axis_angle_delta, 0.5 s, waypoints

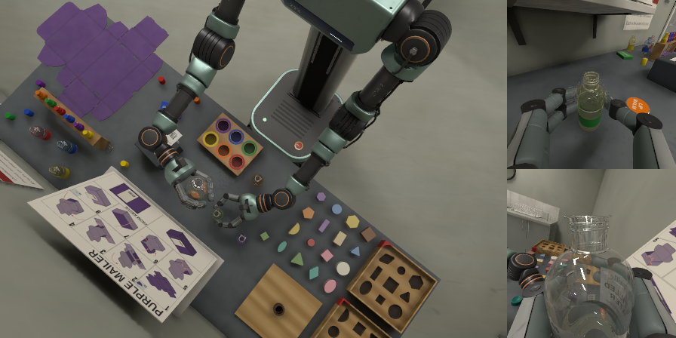R 680 48 285, 19 98 -4, 92 -16 36, 11, tips 0 -18 143, 12 10 143, -12 9 142. L 687 77 70, 73 -61 -31, -65 -76 -1, 30, tips 0 23 144, 12 -24 146, -12 -25 146. Base. Camera 659 202 1303, -13 -10 -99, -62 78 0

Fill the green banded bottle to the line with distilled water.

right position: 0.0 0.0 0.0; rotation: -0.93 -0.36 0.07 0.2; gripper: 0.0; thumb: 0.0 1.6 -0.6; index: 0.0 -1.0 -0.3; middle: 0.0 -0.4 -0.1
left position: 0.0 0.1 -1.3; rotation: 0.97 0.13 -0.23 0.1; gripper: 1.5; thumb: 0.0 -3.0 -1.4; index: 0.0 2.4 -0.8; middle: 0.0 2.4 -0.8
base: 0.0 0.0 0.0
